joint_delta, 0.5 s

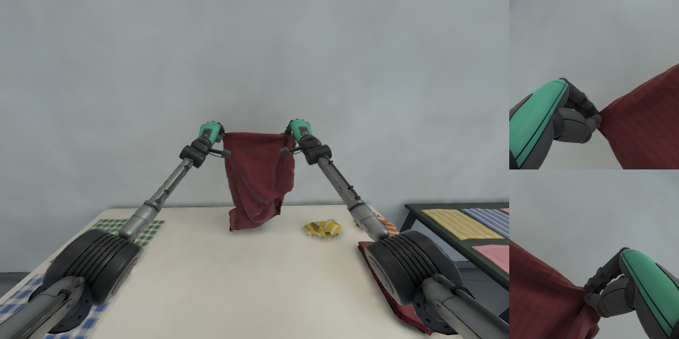R joints 63 10 -25 51 11 -6 17, 809 -142 1370, 90 18 -40, 40 8 91, 0, tips 15 36 124, 22 48 125, 5 50 126, -13 47 122, -28 49 110. L joints 64 11 -29 50 -4 -6 35, 810 137 1360, 89 -18 -42, -41 8 -91, 0, tips 17 -49 120, 16 -61 126, 4 -47 121, -12 -49 122, -28 -52 109. Torso joints 455. Base. Head 0 26. Camera 94 0 1546, 90 0 -44, 0 -100 0

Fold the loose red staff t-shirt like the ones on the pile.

R501496501490498508499500t504534483i496480489m499491494r500500500l500501500 L499493508490493507497500t502479487i504524491m500502499r500500500l500500500
